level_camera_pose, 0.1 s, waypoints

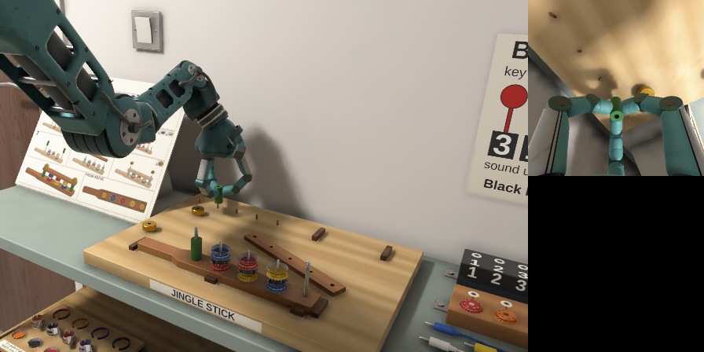R -77 356 892, 0 100 0, -100 0 2, 13, tips 0 -14 135, 13 7 136, -13 7 135. Base. Camera 414, 2 33 95, 100 -5 0
R481589473500600500400500502013t500500500i500500500m500500500 B500500500

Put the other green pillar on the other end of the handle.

R483587470500600500400500502000t500507496i490493492m511494492
